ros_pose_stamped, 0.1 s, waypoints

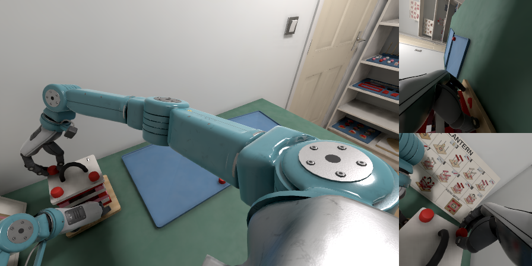R 676 -180 146, -1 0 -100, 58 82 -1, 18, tips 16 31 124, 23 64 125, 6 64 124. L 540 -167 23, 46 -22 -86, 40 92 -2, 46, tips 10 -5 123, 13 -89 125, 6 -43 73. Base. Head -59 37. Camera 118 -73 560, 41 -68 -60, -86 -52 0
right_pose: {position: {x: 0.6756, y: -0.1795, z: 0.1459}, orientation: {x: -0.304, y: -0.953, z: 0.003, w: 0.003}}
right_gripper: {position: 0.0181}
right_thumb: {thumb_x: 0.0156, thumb_y: 0.0310, thumb_z: 0.1237}
right_index: {index_x: 0.0234, index_y: 0.0638, index_z: 0.1248}
right_middle: {middle_x: 0.0063, middle_y: 0.0644, middle_z: 0.1243}
left_pose: {position: {x: 0.5401, y: -0.1669, z: 0.0231}, orientation: {x: 0.194, y: 0.944, z: -0.063, w: 0.258}}
left_gripper: {position: 0.0462}
left_thumb: {thumb_x: 0.0099, thumb_y: -0.0050, thumb_z: 0.1235}
left_index: {index_x: 0.0127, index_y: -0.0890, index_z: 0.1254}
left_middle: {middle_x: 0.0064, middle_y: -0.0433, middle_z: 0.0729}
base: {forward: 0.0000, left: 0.0000, turn_left: 0.000}
head: {pan: -1.028, tilt: 0.649}

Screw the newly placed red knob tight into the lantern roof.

right_pose: {position: {x: 0.6770, y: -0.1802, z: 0.1456}, orientation: {x: -0.484, y: -0.875, z: 0.002, w: 0.003}}
right_gripper: {position: 0.0039}
right_thumb: {thumb_x: 0.0160, thumb_y: 0.0421, thumb_z: 0.1203}
right_index: {index_x: 0.0226, index_y: 0.0589, index_z: 0.1234}
right_middle: {middle_x: 0.0063, middle_y: 0.0601, middle_z: 0.1228}
left_pose: {position: {x: 0.5388, y: -0.1645, z: 0.0141}, orientation: {x: 0.196, y: 0.946, z: -0.056, w: 0.252}}
left_gripper: {position: 0.0456}
left_thumb: {thumb_x: 0.0155, thumb_y: -0.0061, thumb_z: 0.1242}
left_index: {index_x: 0.0154, index_y: -0.0875, index_z: 0.1256}
left_middle: {middle_x: 0.0064, middle_y: -0.0434, middle_z: 0.0724}
base: {forward: 0.0001, left: 0.0001, turn_left: 0.000}
head: {pan: -1.025, tilt: 0.649}
